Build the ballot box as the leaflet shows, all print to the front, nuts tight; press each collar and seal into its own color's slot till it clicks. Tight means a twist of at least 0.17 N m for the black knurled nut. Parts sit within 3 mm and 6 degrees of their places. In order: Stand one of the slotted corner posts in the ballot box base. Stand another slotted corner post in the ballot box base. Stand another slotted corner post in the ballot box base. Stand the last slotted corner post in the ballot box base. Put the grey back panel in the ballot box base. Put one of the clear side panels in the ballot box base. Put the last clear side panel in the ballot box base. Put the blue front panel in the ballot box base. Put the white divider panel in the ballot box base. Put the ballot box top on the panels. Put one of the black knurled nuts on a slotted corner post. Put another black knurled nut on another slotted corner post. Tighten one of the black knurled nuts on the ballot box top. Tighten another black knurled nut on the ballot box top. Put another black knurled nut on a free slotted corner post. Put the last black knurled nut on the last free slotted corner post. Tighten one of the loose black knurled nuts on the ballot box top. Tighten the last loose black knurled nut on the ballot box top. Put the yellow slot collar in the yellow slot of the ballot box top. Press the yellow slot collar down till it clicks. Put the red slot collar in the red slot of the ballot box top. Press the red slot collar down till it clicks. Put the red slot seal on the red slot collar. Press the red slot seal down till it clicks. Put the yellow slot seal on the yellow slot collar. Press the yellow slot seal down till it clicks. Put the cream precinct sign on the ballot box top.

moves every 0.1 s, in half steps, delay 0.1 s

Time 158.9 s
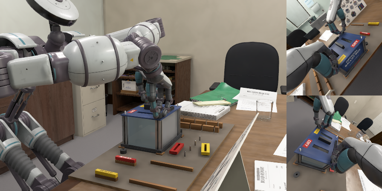C512 R516577536499600499564501577015t520540653i534575654m508576654e401534469 L505578594500600502438499578015t523460653i534426654m509425654e517507724

R500498500501576497500 L503498501496576502500
R501500502501572497500 L503500501497572504500
R499500503501570497500 L502498499497570504500
R501500502499570498500 L504498498499572503500
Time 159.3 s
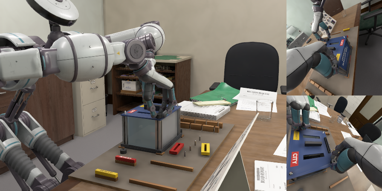C512 R516577536500600501596500528015t520540653i534575654m508575654e394528467 L505578595500600501492499600015t523460653i534426654m509425655e514513734

R501498502497572499500t504510498 L504500498498572501500
R501498502497574499500 L502500499499574503500
R501500502497578499500 L502498499499578503500
R501500502497582499500 L501500497501584502500e531528445
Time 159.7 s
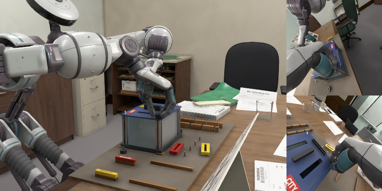C512 R516577537501600501597500477015t521540653i534575654m508575654e399526468 L505578595500600500542500591014t523460653i534426654m509425655e517520729

R503500501498590501500e579480530 L501500497501590502500
R503500501498600501500 L501498497503600501500
R503500501496606502500e608478552 L501500497503606501500t498492498m500505498e539518394
R503500501497608504500e608454561 L501500497503610501500
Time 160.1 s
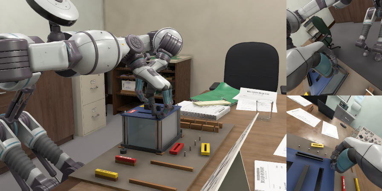C512 R516577537502600502562501421015t521540654i534574654m508575654e416523475 L505578594500600499590500544014t523460653i534426654m509425655e524525713

R500498500496586504500e586438556 L498498496503586501500
R500498500495546503500 L498498496503546501500
hold
hold
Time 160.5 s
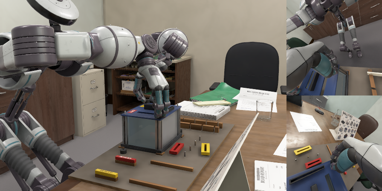C512 R516577537502600501527500404015t521540654i534575654m508575654e426516482 L505578594499600499600501507015t523460653i534426654m509425655e527525702

R501500497499500503500
hold
Rt502508498i499497499m500498499e500492504 Lt498493498i499502499m500503498
Rt501503500i500499500m500499500e500482504 Lt499498500i500501500m500501500
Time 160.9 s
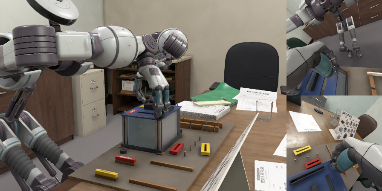C512 R516577537501600500527500404015t521540654i534574654m508575654e427515482 L505578594500600500600500507015t523460653i534426654m509425654e527525701

R499498498500498500500t500499500i500501500m500501500e498476505 L500500500500498500500t500501500i500499500m500499500
R499498498500496500500e495476503
R499500498500496500500i500501500m500501500e494480501 L499500498500496500500t500501500i500499500m500499500
R500502500500496500500t500500499i500502500m500502500e496486502 Li500499500m500499500
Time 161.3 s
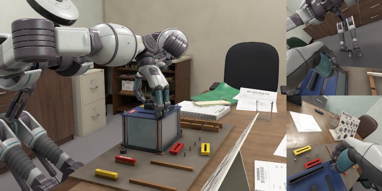C512 R516577537501600500529500404018t521537654i534576654m508576654e426510483 L505578594500600500600500508018t523462654i534424654m509424655e527525702

R500500500500496500500t500498500i500503500m500504500 L500500500500496500500t500503500i500497500m500497500
R500500500501496502500t500495499i500505500m500505500 L500500500500496500500t499505500i500494500m500495500
R499498498500490500500 L500498500500490500500
R500500500500456500500t500498500i500503500m501502501 L500500500500456500500t499501500
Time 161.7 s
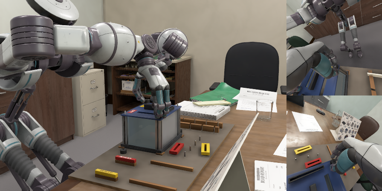C512 R516577537501600500532500405027t521533653i534580654m508581654e425510483 L505578594500600500599500512027t522467654i534419654m509419655e527525703

R498500501500418500500 L501500502500418500500e477492585
R496500500500396500500t500501500 L499500503500396500500
R496496500502392499500 L497496504497394499500e461474606
R496500497504400498500 L498498501496400500500
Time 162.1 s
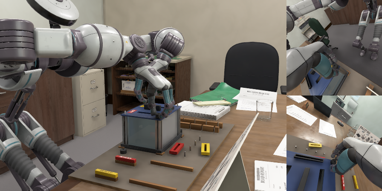C512 R516577537500600499577500436028t521533653i534581654m509582655e414512476 L505578594500600502579499562027t522466654i534418654m509419655e524524715

R500500496504408498500 L500498500496408500500
R501502497504416498500 L500500500496416502500e467468561
R502500499504422498500 L500498500496422500500
R499500498504428498500 L498498501497428499500
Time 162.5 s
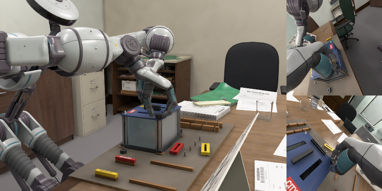C512 R516577537500600499600500500027t521534653i534581654m509582655e396519468 L505578594499600501521499598027t522466654i534418654m509419655e515516732

R499500498504430498500e475518490 L498500501497430499500
R501500497504430500500 L500500500499430498500e495496509
R503500496503430501500 L500500500499430498500e507524496
R504500498503428501500 L500500500499428498500e517538485
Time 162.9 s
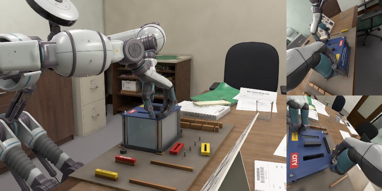C512 R515577536500600499591500542027t521534653i534581654m509582655e393522467 L505578594499600501478499598027t522466654i534418654m509419655e514513734

R502502499503424501500 L502500499499424498500
R500502500503422501500 L502500499499422498500
R502500499503414501500 L499498498501414497500e529472423
R502502499501406502500 L499500498502406499500
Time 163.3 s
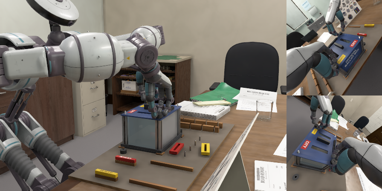C512 R516577536501600500558500582027t521534653i534581654m509582655e399527468 L505578594499600499432499573027t522466654i534418654m509418655e518517728

R503500501501398502500e593524535 L501498497502398499500e534458374
R503502501501394502500 L501500497504394498500
R501500502499392503500e605502551 L499498498504392498500e521450352
R501502502499390503500e604484558 L498500496504392498500e499412353
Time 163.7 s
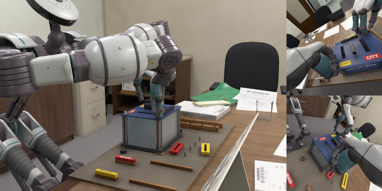C512 R516577536502600501481500598027t521534653i534581654m509582655e420534476 L505579594498600498400498502027t522466654i534418654m509419655e525509700

R501498502499412503500 L499498498505414497500e489410387
R501498502497454504500 L500496500505454497500
L499498503504486498500
R501498502 L501498502
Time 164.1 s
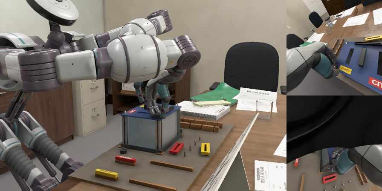C512 R516577536501600501445500583027t521534653i534581654m509582655e430531483 L505578594499600499407499463027t522466654i534418654m509418655e524498686

hold
hold
hold
R501500502t500503500i500497500m500496500 Lt500495500i499503501m500504500
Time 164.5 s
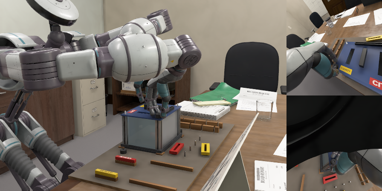C512 R516577536501600500445500584027t521534653i534581654m509582655e430531483 L505578594499600500407499463027t522466654i534418654m509418655e524498686

R501500502500502500500t500507500i500493500m500492500 L501502502500502500500t500493500i499506501m500508500
Rt500510500i500490500m500494500 Li500509500m500506500
R500500500500504500500t500506500i500495500m500494500 L502500499500504500500t500499499i500507499m500506499
R500500500500504500500t501501499i499500499m500498499 L502500499t500497499i500502499m500502499
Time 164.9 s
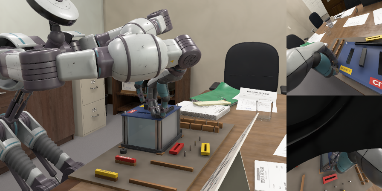C512 R516577536501600500446500584017t521538654i535575655m509576655e430531483 L505578594499600500406499465018t522462654i534425655m509424655e524498686

R500502500500510500500t501504498i499499499m499497498 L500500500500510500500t500493498i499502499m499503499
R500502500500544500500t501508497i499497498m499496497e462500477 L500500500500544500500t500488497i499503499m499504498e496502546
R498500501500582500500t501510498i499496499 L500500500500582500500t501487497i499505499m499505498e491510591
R496498502502604499500t501509498m500496499 L499500503500604500500e486522625
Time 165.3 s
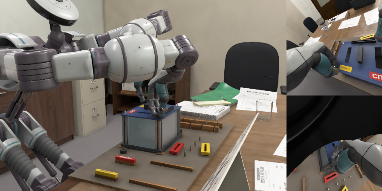C512 R516577536500600499473501596016t521539653i534576654m509575654e423531478 L505579594499600501400499493015t522462653i533426655m508426654e523499694

R498500501502608499500i499496499 L501500502498608501500t500489497
R498500501501606497500e398484456 L501500502498606501500e475544639
R498500501501602497500 L502500504496602502500
R498500501503592496500e418468474 L503498501496594500500e466530608
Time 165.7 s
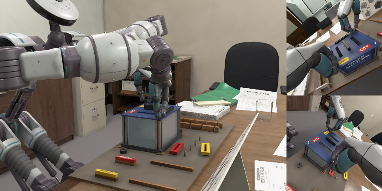C512 R516577536499600498536502593016t521539653i534575654m509574654e409529472 L505579594500600502416499555015t523461653i534426655m508426654e520504714

R498500501503584496500 L503500501496584502500e469516582
R498500501503578496500 L503498501496578502500
R499500503501576497500 L503500501496574502500
R499500503501572497500 L503500501496572502500e490522529
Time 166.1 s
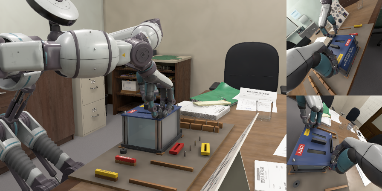C512 R516577536500600500585500552016t520539653i534576654m509575655e395520468 L505578594501600501466499594014t523460653i534425655m508426654e514510732

R499500503499570498500e491480500 L504498498499572503500e501528515
R499500503499570498500e506510499 L504498498499572503500e512554501
R500500504499572498500 L504500498499572503500t497490497i499505498m501504498
R500500504499574498500 L502500499499572503500
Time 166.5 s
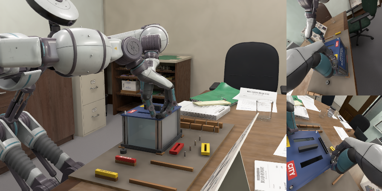C512 R516577537500600501600500505016t520539653i534575654m509575655e395520468 L505579594500600500516500599014t523460653i534425655m508426654e515518733

R500500504498580501500 L502498499501578502500
R502500504498586501500 L502500499501586502500
R502500504498594501500e581472534 L502500499501594502500e535534427
R502500504497600499500 L501500497501602502500e537524413
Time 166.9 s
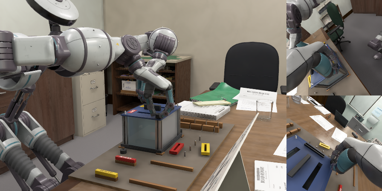C512 R516577537501600502586501449016t520539653i534576654m509575655e405517472 L505578595501600500568500574015t522460653i534425655m509425654e521525723

R502500504496606502500 L501498497501606502500
R502500504496608502500e611466563 L501498497503608501500e534508388
R502500504495586503500e587450560 L501498497503586501500
R502498504495546503500 L499498498503548501500
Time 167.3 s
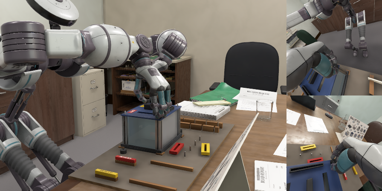C512 R516577537502600502533501406016t520539653i533575654m509575655e424510482 L505578594500600499599500513014t522460653i534425655m509425654e527528704

R501500502
hold
hold
Rt502504499i500498500m500497499 L499498498502498499500t500496499i500503499m500503499
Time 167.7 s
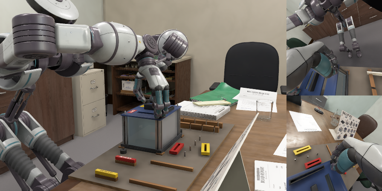C512 R516577537501600500527500404016t520539653i534576654m509575655e426508484 L505578594500600499600500506014t521460653i534425655m509425654e528528702

R500500500500498500500t500501500i500500501m500499500 Lt500499500i500501500m500501500
R500500500500496500500t500499500i500501500m500501500 L500498500500496500500t500501500i500499500m500499500
R500500500500496500500 L500500500
R501500502500496500500t500499500i500501499m500501500 L500500500500496500500t500501500i499499500m500499500
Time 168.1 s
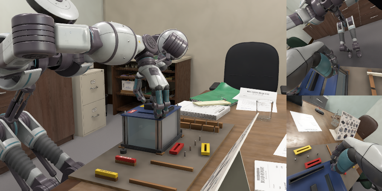C512 R516577537501600500529500404018t520538653i534577655m509576655e426508484 L505578594500600500600500508017t522462653i534424655m509424655e528528702

Rt500499500i500502500m500502500 L500500500500496500500i500499500m500499500
R500500500500496500500t500496500i500504500m500504500 Lt500504500i500495500m500495500
R500500500500490500500m500504500 L500500500500490500500i500495499m500494499
R499500498500456500500t501498500i500502500m500504500e460500477 L500500500500456500500m500496500
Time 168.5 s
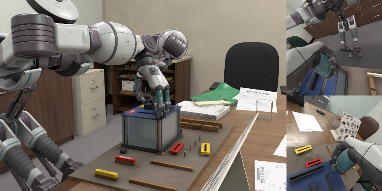C512 R516577537501600500533500406025t520535653i534580654m509580655e425509483 L505578594500600500599500512025t522465653i534420655m509420654e527528703

R499500498500418500500i500501500 L501500502500418500500t500501500i500498500e478492582
R497498499502396499500m500501499 L499498503498396501500
R496498500502394499500t501500500e396526447 L496496502497392499500e463478605
R497500499504400498500 L498500501496400500500
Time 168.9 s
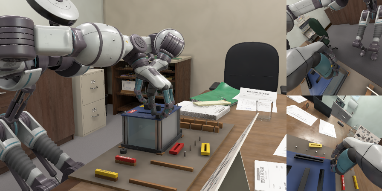C512 R516577537500600500577500436027t520534653i534581655m509582655e414510477 L505578594500600501579499562028t522466653i534418655m509418655e524526715

R499500498504408498500e417516467 L501500502496408500500e461470575
R501500497504414498500e432512475 L501500502496416502500
R501498497504422498500 L500496500497422499500
R499500498504426498500e464520486 L498498501497426499500
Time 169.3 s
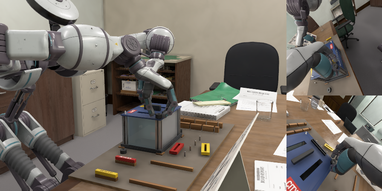C512 R516577537500600499600500494027t521534653i534581655m509582654e398513470 L505579594499600501527499596027t522466653i534418655m509418655e517520730

R501500497504428498500 L500500500497428499500
R502500499504428498500 L500500500497428499500e494490505
R502500499504428500500 L500500500499428498500e506514495
R502502499503426501500 L500500500499426498500
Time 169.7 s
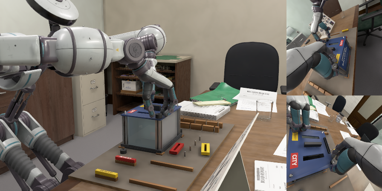C512 R516577537501600499587500549027t521534653i534581655m509582654e394518468 L505578594499600501471499596027t522466653i534418655m509418655e515517733

R502500499503424501500 L502500499499424498500
R502502499503422501500 L501498497501422497500
R502500499501416502500e562530516 L499500498501416497500
R502502499501406502500 L499500498501406497500e534468396
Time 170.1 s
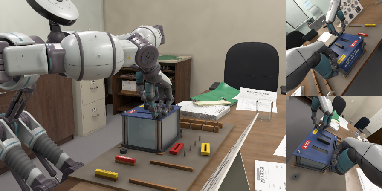C512 R516577537501600500556499583027t521534653i534581655m509582654e399525468 L505578594498600500430499572027t522466653i534418655m509418655e518517728

R503500501501398502500 L501500497501398497500e535458376
R501502502501392502500 L499500498504394498500
R503498501499390503500e608508552 L501498497504392498500e521446356
R501502502499392503500e604488558 L499500498504392498500e503424360
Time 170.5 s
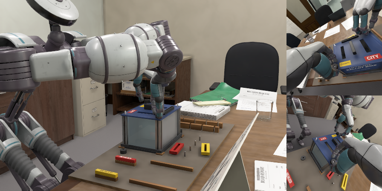C512 R516577536502600501479500598027t521534653i534581655m509582654e420530477 L505579594498600498400498500027t522466653i534418655m509418655e525509699

R501500502497418504500 L502496499505418497500e494434394
R499498503497458504500 L500496500505458497500
hold
L500498500502498499500
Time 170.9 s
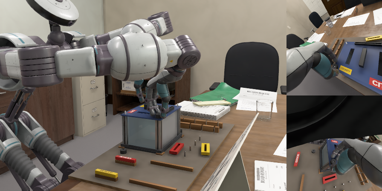C512 R516577537501600501445500583027t521534653i534581655m509582654e430528483 L505579594499600500407499463027t522466653i534418655m509418655e524501686

L500498500
R502500499
Rt500502500i500498500m500498500 Lt500498500i500502500m500503500
Rt500505500i500495500m500495500 L500502500500502500500t500494500i500506500m500506500
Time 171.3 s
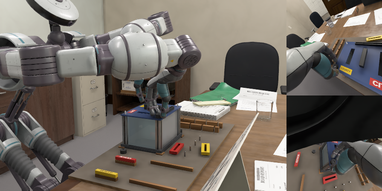C512 R516577536501600500445500583027t521534653i534581655m509582654e430528483 L505578594499600500407499463027t522466653i534418655m509419655e524500686

R498500501500502500500t500508500i500492500m500492500 Lt500491500i500509500
R498500501500504500500t500509500i500495500 L500502500500504500500t500495500i500505500m500506500
R500500500500504500500t500499500i500495500m500495500 Lt500501500i500506500m500506500
R500502500500504500500t501501500i500499500m501500500 L500500500500504500500t500497499i499502499m500502499
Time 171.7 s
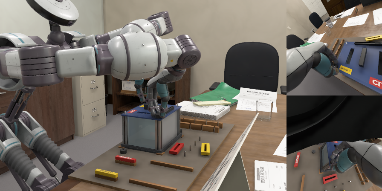C512 R516577537501600500446500584016t520538654i534575655m509575655e430528483 L505578594499600500406499465018t522462654i534425655m510424656e524501686

R500502500500512500500t501505498i499497499m500499499 L500502500500512500500t500492498i499503499m499503498
R500502500500548500500t501510498i499496499m500498499e458498474 L500502500500548500500t501488497i499503498m499504497e495500549
R500502500500586500500t501511497i499495498m499496498 L500500500500586500500
R498500501502606499500t501509498m500497499e401490448 L499500503500606500500e484520630
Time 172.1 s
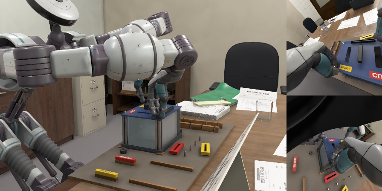C512 R516577536500600499475501597015t520540653i534575655m509575654e423528478 L505579594499600501400499495016t522461653i534426654m509425654e524501695

R498500501502608499500 L502500504498608501500t500490497i499504499
R498500501501604497500t502510498m500497499e399478458 L501498502497604499500e473540640
R498500501503600496500 L503500501496600500500e467540623
R498500501503590496500 L503500501496592502500e466526604
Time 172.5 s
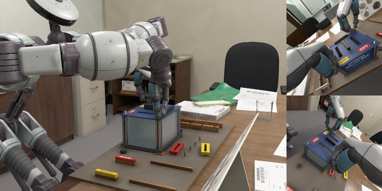C512 R516577536499600499546501589015t520539653i534575654m509574654e404523470 L505579594500600502422499563016t522461653i534425654m509425654e519507720

R498500501503582496500 L504498503496582502500
R501502502501576497500 L503498501496576502500e476522561
R499500503501574497500 L503500501496574502500
R499500503499572498500e479454503 L504498500496572502500
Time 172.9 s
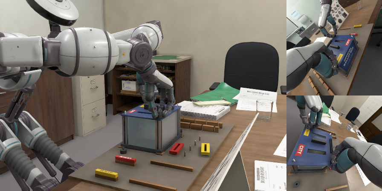C512 R516577537500600500586500552015t520540653i534575654m509575654e394516468 L505579594500600501467499594016t522461653i534425655m509425654e514511732

R499502503499570498500 L504498500498570501500
R501500502499570498500e505480506 L504498500499570503500
R501502502499572498500 L504500498499572503500
R501502502499572498500 L504500498499572503500
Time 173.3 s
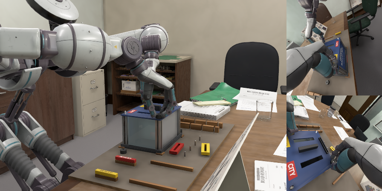C512 R516577537500600501599500511015t520540653i534575655m509575654e394511469 L505579594500600500509500600016t522461653i534425655m509425654e514515733

R502500504497578499500t503510497m500496498e542474517 L504498498500578500500
R501502502498584501500 L504498498501584502500t498491498
R502502504498590501500e578466537 L502500499501590502500
R502502504496598502500e592460546 L501500497501598502500
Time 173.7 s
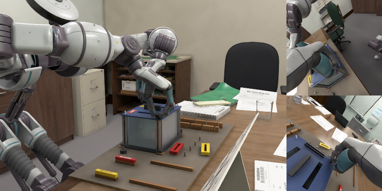C512 R516577537501600502587501450014t520540653i534575655m509575654e404506474 L505579595500600500567500575016t522461653i534425655m509425654e520523723

R502500504496606502500 L501500497503606501500
R503500501496608502500e610474564 L501500497503610501500e536514387
R503500501496590502500 L500498496503590501500
R501500502495550503500 L501498497503550501500
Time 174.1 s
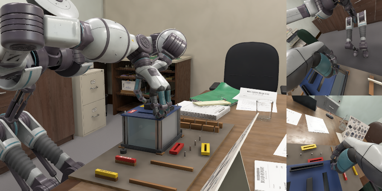C512 R516577537502600502540502408015t520540653i534575654m509575654e419502482 L505579594500600499598500520016t522461653i534425655m509424654e526526709

hold
L499498498
hold
Rt502507498m500497499 Lt498493498i499504499m500503499
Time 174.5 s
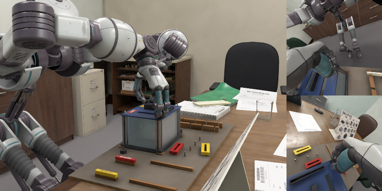C512 R516577537501600501527500404015t521540653i534575655m509575654e426501486 L505579594499600500600501507016t522461653i534425655m509424654e528527702

Rt501503500i500498500m500499500 Lt499497499i500502499m500501499
R500500500500498500500t500499500i500501500m500501500 L499498498500498500500t500501500i500499500m500499500
hold
R500500500500496500500t500499500i500501500 L499500498500496500500t500501500i500499500m500499500
R500500500500496500500t500499500i500501500m500501500 L500500500i500499500m500499500
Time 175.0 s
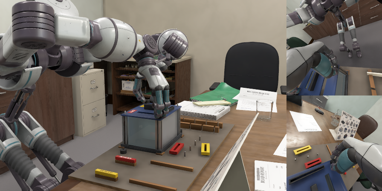C512 R516577537501600500529500404018t520538653i534577655m509576654e425501486 L505578594500600500600500508019t522463653i534423655m509423655e528527702

R500500500500496500500t500497500i500503500m500503500 L500500500500496500500t500502500i500497500m500497500
Rt500496500i500505500m500505500 Lt500505500i500495500m500496500
R502500499500492500500 L500500500500492500500t500504500i500496500
R502500499500460500500t501498500e463500478 L500500500500460500500t500502500m500498500e488492544
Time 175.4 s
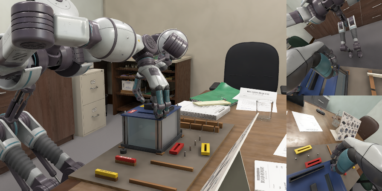C512 R516577537501600500532500405026t520535653i535581655m509581654e425501485 L505578594500600500599500512027t522466653i534419655m509419654e527527702

R499500498500422500500i499501500 L501500502500422500500
R495498498502398499500e400520442 L499498503499398498500t500499500e470484606
R496496500502392499500 L497498504497392499500
R497498499504398498500e403530452 L498498501496398500500e460472595
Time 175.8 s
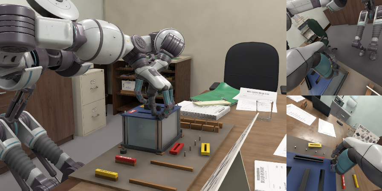C512 R516577537499600499581500442027t521534653i534582655m509581654e409504476 L505578594501600502574499567027t522466653i534418655m509419655e522524719

R499500498504406498500e414524462 L501500502496406502500
R501500497504414498500e431514474 L500500500496416500500
R501498497504422498500 L498500501497422499500t499500500
R501498497504428498500e463518485 L498498501497428499500
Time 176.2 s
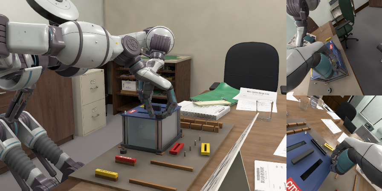C512 R516577537499600499600501499027t521534653i534582655m509581654e396508471 L505579594500600501522499598027t522466653i534418655m509419655e516517731

R501498497504430498500 L500498500497430499500
R501498497504430498500 L500500500497430499500e494496510
R502500499504430500500e502548490 L500502500499430498500e506524499
R502500499503430501500 L500502500499430498500
